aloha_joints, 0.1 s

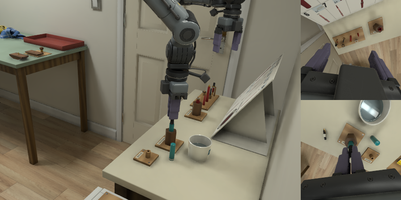R joints 68 19 -123 87 -49 -19 -94, 371 -113 119, 0 0 -100, 95 -32 0, 10. L joints -40 5 -3 140 8 -100 -2, 205 246 273, 0 0 -100, 0 -100 0, 94. Torso joints 786. Base. Camera 992 -581 518, -78 47 -41, 50 87 6
[-0.705, 0.081, -0.060, 2.448, 0.133, -1.741, -0.033, 1.00, 1.186, 0.326, -2.149, 1.512, -0.847, -0.326, -1.643, 0.10, 0.786, 0.000, 0.000, 0.000]

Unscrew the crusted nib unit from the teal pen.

[-0.705, 0.081, -0.060, 2.450, 0.133, -1.744, -0.033, 1.00, 1.213, 0.311, -2.192, 1.519, -0.822, -0.307, -1.961, 0.26, 0.785, 0.000, 0.000, 0.000]
